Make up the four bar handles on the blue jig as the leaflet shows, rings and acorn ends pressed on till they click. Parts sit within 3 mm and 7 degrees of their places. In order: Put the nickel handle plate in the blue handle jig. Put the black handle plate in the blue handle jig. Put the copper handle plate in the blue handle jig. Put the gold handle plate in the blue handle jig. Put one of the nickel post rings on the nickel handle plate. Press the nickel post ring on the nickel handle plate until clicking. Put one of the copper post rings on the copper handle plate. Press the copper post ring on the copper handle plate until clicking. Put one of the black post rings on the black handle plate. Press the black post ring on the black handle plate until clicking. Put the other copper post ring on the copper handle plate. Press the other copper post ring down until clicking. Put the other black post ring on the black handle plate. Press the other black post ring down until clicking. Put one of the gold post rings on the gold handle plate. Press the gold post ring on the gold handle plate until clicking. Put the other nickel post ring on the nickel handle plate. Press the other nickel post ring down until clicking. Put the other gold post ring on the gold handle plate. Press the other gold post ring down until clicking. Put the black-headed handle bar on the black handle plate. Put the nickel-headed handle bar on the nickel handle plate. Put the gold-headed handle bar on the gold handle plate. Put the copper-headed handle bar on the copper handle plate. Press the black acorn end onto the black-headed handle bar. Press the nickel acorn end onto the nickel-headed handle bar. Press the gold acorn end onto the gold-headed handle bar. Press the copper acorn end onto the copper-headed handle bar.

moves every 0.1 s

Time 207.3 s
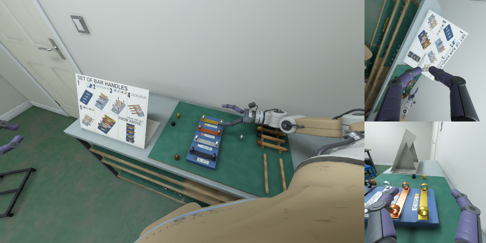C548 R553622369408522533533497594109t500437646i500563647e618565300 L390568301521567571466436569014t500516646i500485647e365523196 E474549

R513500495514495486500t500506500i500489500
R513500494520492481500t500505500i500489500
R515500494524489477500t500505500i500489500
R518500493527486474500t500507500i500488500
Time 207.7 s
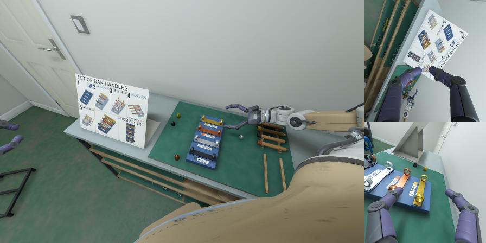C548 R559623368412536531518465592088t500444646i500549647e622555300 L390568301521567571466436569014t500516646i500485647e364523196 E474549

R520501492528483472500t500508500i500488500
R520501491527480471500t500508500i500488500
R520501491526478471500t500508500i500488500
R520501492525475472500t500508500i500488500
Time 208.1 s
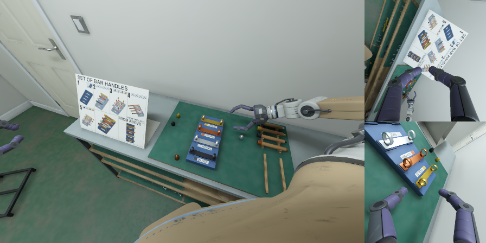C548 R568624365424558528475433570064t500454646i500535647e625544300 L390568301521567571466436569014t500516646i500485647e364523196 E474549

R519501492523473473500t500508500i500488500
R519500492521471473500t500511500i500495500
R519501492520469473500t500512500i500495500
R519501492518468474500t500512500
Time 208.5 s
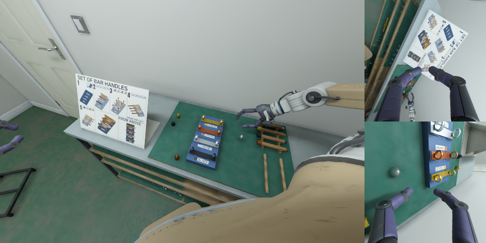C548 R576626362440577521428436528041t500467646i500525647e625539299 L390568301521567571466436569014t500516646i500485647e364523196 E474549

R519502492516467475500t500503499i500492498
R518502492514465476500t500512496i500480493
R518502492512463477500t500506499i500494499
R518502493509463478500t500512497i500490496
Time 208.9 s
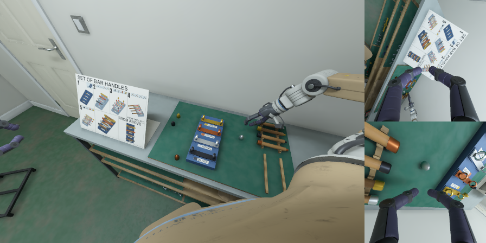C548 R584628359457589515410460481018t500478644i500512643e625539300 L390568301521567571466436569014t500516646i500485647e364523196 E474549

R518502492507462478500t500497502i500512504
R518503492505461479500
R517503493503461480500i500511503
R516503494501464482500
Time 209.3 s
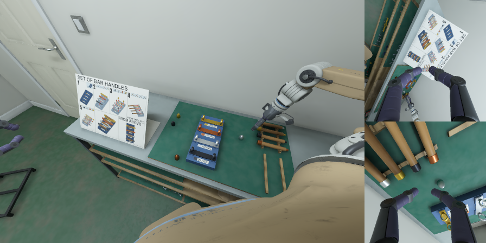C548 R594629356482598506432492427028t500477646i500521647e622543304 L390568301521567571466436569014t500516646i500485647e364523196 E474549

R514502494499468485500
R510502495498474488500
R508503496498481492500
R509507496499490495500
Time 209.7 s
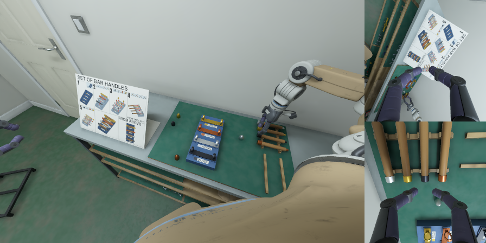C548 R599631354498600500463500407030t500476646i500523646e619547307 L390568301521567571466436569014t500516646i500485647e365523196 E474549

R511509495500496498500
R508506496
hold
hold
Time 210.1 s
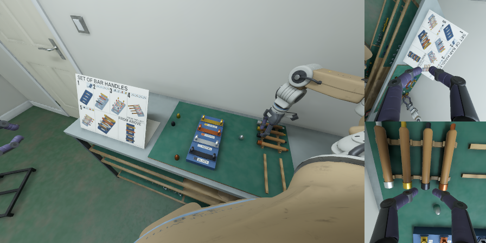C548 R602634353500600500467500406030t500476646i500523646e620547306 L390568301521567571466436569014t500516646i500485647e364523196 E474549

hold
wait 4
R501502498
R501506497
R501510497
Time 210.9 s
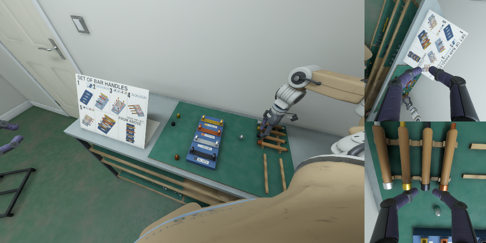C548 R603635353500600500467500406030t500476646i500523646e620547306 L390568301521567571466436569014t500516646i500485647e364523196 E474549

R500512499500501500500
R500513499
R500512499t500505500i500495500
R500508498
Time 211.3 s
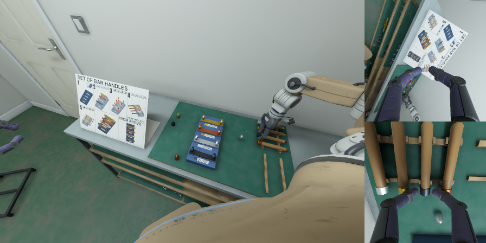C548 R603641353500600500466500406028t500478646i500522646e619550307 L390568301521567571466436569014t500516646i500485647e364523196 E474549

R500504498t500505500i500495500
Rt500499500i500495500
Rt500506498i500492497
Rt500519492i500476489
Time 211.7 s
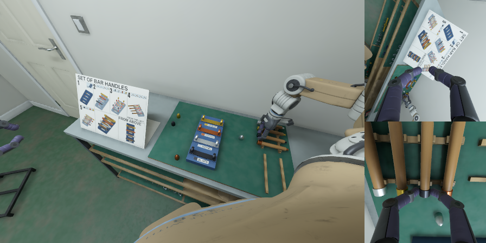C548 R603642353500600500466500406020t500480646i500517646e619550307 L390568301521567571466436569014t500516646i500485647e365523196 E474549

Rt500530485i500463478
Rt500531483i500460474
Rt500531483i500459474
R500499499
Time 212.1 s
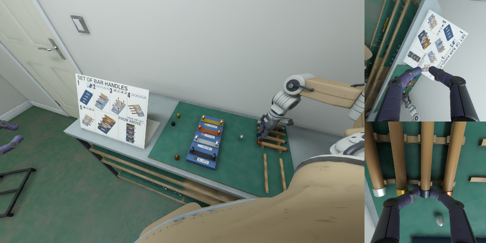C548 R603642353500600500466500406017t500483645i500516646e618550307 L390568301521567571466436569014t500516646i500485647e364523196 E474549

R500496499t500530484
R500492499
R500485499
R500479500
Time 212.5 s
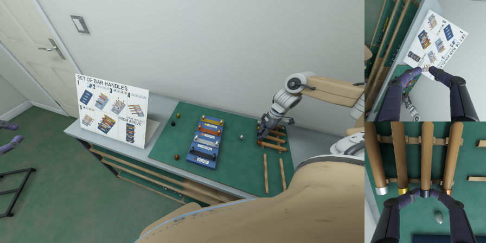C548 R603639353500600500466500406017t500483645i500516646e619549307 L390568301521567571466436569014t500516646i500485647e364523196 E474549

R501475506
R503473514e492496512
R504475523499500500500e485492518
R505479529e478489527
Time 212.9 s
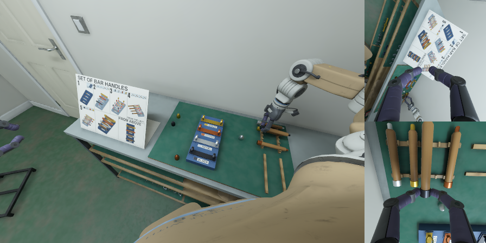C548 R604630358499600500466499406017t500483645i500516646e616546310 L390569301521567571466436569014t500516646i500485647e364523196 E474549

R505481532e473487529
R492479532e468483531
R474478532501500498500e461484532
R455483521e468486524
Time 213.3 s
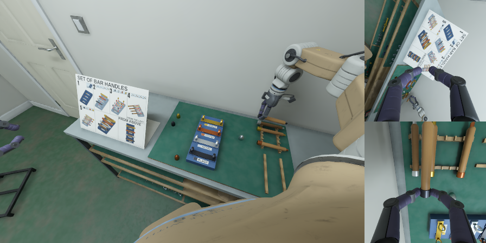C548 R601623372500600499466499406017t500483645i500516646e604540322 L390569301521567571466436569014t500516646i500485647e364524196 E474549

R440491506e477487515
R435497494500500498500e480487513
R433498491e473486513
R434499491e468485515
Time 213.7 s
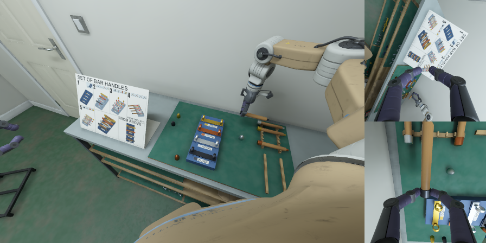C548 R575621373502600500466501406017t500483645i500516646e595534327 L390568300521567571466436569014t500516646i500485647e365523196 E474549

R435498491e463486515
R434498491499500500500e457490515
R435498492e452495513
R434499492e449500511
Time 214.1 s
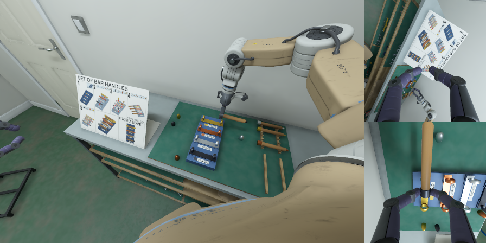C548 R547621369503600499466500406017t500483645i500516646e578530333 L390569300521567571466437570014t500516646i500485647e365524196 E474549

R435497493500500500500
R436499492
R436499492
R434498492500500500500
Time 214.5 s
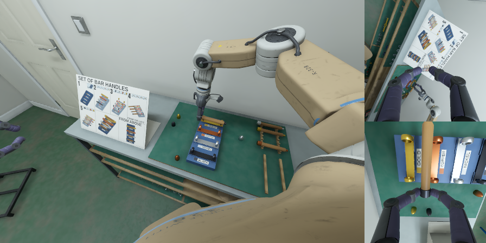C548 R520622367503600499466500406017t500483645i500516646e556532335 L390570300521567571466436569014t500516646i500485647e365524196 E474549

R435499491
R437501488
R439503483500499499500e422516464
R447507471e445512468
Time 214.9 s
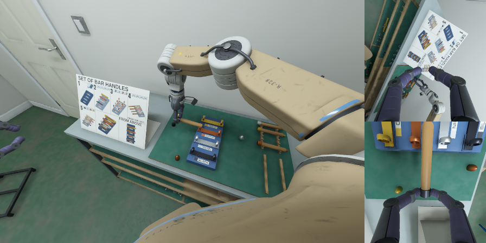C548 R496622363504600498465499406017t500483645i500516646e526537325 L390570300521567571466436569014t500516646i500485647e365524196 E474549

R458513458e473509482
R471517453
R481518456
R490518465
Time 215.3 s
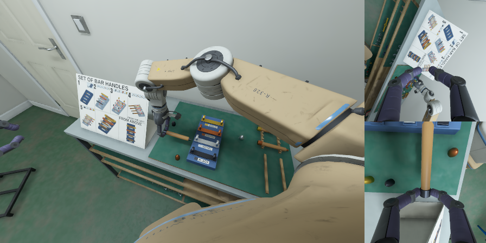C548 R479629345505600498466500406017t500483645i500516646e519539321 L391569300521567571466436569014t500516646i500485647e365523196 E474549

R498515477
R502510488
hold
hold
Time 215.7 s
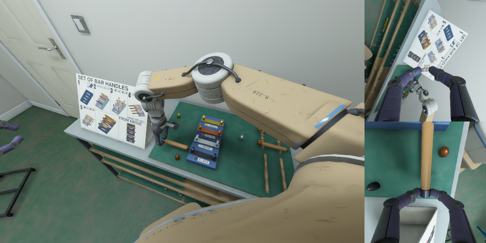C548 R478634339505600498466500406017t500483645i500516646e520542321 L391569301522567571466436569014t500516646i500485647e365523196 E474549

hold
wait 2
R504498499
hold
hold
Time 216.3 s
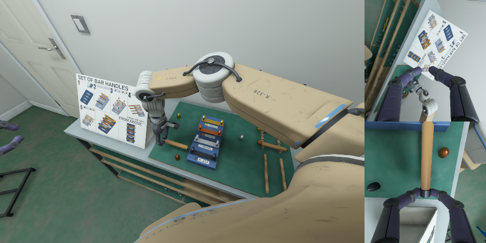C548 R478634339505600498466500406017t500483645i500516646e521542322 L391569300522567571466436569014t500516646i500485647e365523196 E474549

hold
R508499497
R512499495
R513498495
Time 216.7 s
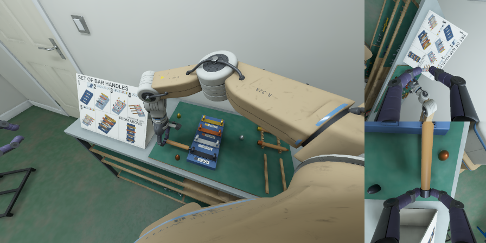C548 R480634338505600498466500406017t500483645i500516646e524541324 L391569300522567571466436569014t500516646i500485647e366523196 E474549

R511498495
R510498496
R508498497e504496502
R506498498
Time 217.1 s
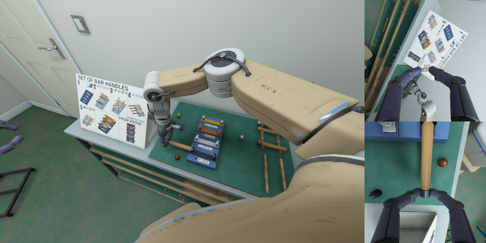C548 R484633337504600499466500406017t500483645i500516646e528540326 L391569300522567571466436569014t500516646i500485647e365523196 E474549

R503499498
hold
hold
R509498497
